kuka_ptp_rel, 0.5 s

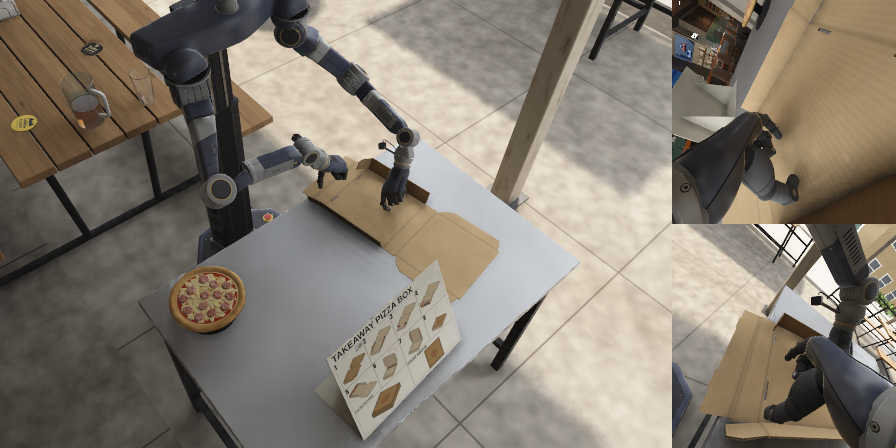R joints 25 53 -97 94 54 -50 -3, 385 75 940, 1 0 -100, 27 96 1, 53, tips 15 0 124, 15 93 125, 6 43 74, -10 40 66, -21 39 59. L joints 40 47 -70 51 86 -58 -105, 579 191 860, 35 0 -94, 1 100 0, 40, tips 15 -9 116, 15 -84 116, 6 -44 74, -10 -40 66, -21 -39 60. Torso joints 709. Base. Camera 1205 -977 2389, -37 49 -79, 77 64 4

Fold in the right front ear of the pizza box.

R: PTP_REL {A1 7.65, A2 -5.50, A3 -8.24, A4 -2.55, A5 -2.92, A6 6.72, A7 -5.51}
R: GRIP(53.4)
L: PTP_REL {A1 -0.10, A2 -0.02, A3 0.06, A4 -0.23, A5 0.08, A6 0.04, A7 -0.19}
L: GRIP(38.6)
L: SET_index({index_x -1.0, index_y -0.8, index_z 0.0})
